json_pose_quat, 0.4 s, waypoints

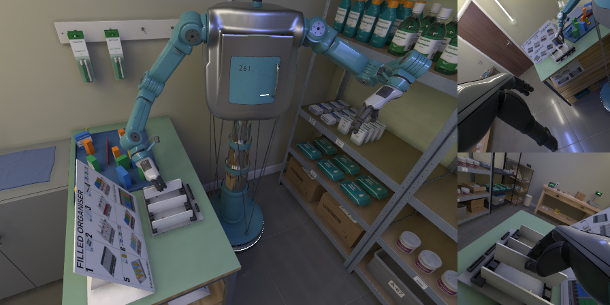R 316 -384 89, -3 35 -94, 97 25 6, 0, tips 15 40 124, 21 52 126, 5 54 125. L 400 329 422, 0 0 -100, -42 91 0, 96, tips 15 12 123, 21 -106 124, 4 -106 125. Base. Camera 1044 -264 857, -76 15 -63, 14 99 6
{"right": {"position": [0.316, -0.384, 0.089], "rotation": [0.120, -0.598, -0.781, -0.133], "gripper": 0.000, "thumb": [0.015, 0.040, 0.124], "index": [0.021, 0.052, 0.126], "middle": [0.005, 0.054, 0.125]}, "left": {"position": [0.400, 0.329, 0.422], "rotation": [0.000, -0.217, 0.976, 0.000], "gripper": 0.096, "thumb": [0.015, 0.012, 0.123], "index": [0.021, -0.106, 0.124], "middle": [0.004, -0.106, 0.125]}, "base": [0.000, 0.000, 0.000]}

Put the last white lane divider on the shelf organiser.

{"right": {"position": [0.316, -0.384, 0.086], "rotation": [0.118, -0.600, -0.780, -0.131], "thumb": [0.017, 0.052, 0.119], "index": [0.020, 0.044, 0.122], "middle": [0.005, 0.049, 0.123]}, "left": {"rotation": [0.002, -0.217, 0.976, 0.000]}, "base": [0.000, 0.000, 0.001]}
